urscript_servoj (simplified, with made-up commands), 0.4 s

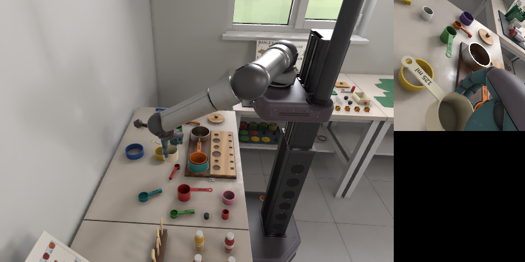R joints -62 85 -54 82 36 64 115, 485 128 130, 0 0 -100, -29 -96 0, 59, tips 15 10 124, 24 84 125, 6 84 125, -10 43 56, -22 42 51. Torso joints 890. Base. Camera 348 966 845, 2 -81 -59, -100 -4 2
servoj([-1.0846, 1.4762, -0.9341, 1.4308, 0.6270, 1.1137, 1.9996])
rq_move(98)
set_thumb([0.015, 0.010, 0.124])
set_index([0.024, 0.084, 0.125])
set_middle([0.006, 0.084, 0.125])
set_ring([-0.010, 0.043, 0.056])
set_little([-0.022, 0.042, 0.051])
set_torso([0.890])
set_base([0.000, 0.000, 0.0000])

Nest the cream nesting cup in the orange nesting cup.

servoj([-1.0401, 1.4091, -0.9222, 1.5751, 0.8257, 1.3543, 2.3693])
rq_move(138)
set_thumb([0.016, 0.028, 0.122])
set_index([0.023, 0.074, 0.124])
set_middle([0.006, 0.075, 0.123])
set_ring([-0.011, 0.043, 0.056])
set_little([-0.021, 0.042, 0.051])
set_base([0.000, 0.000, -0.0001])
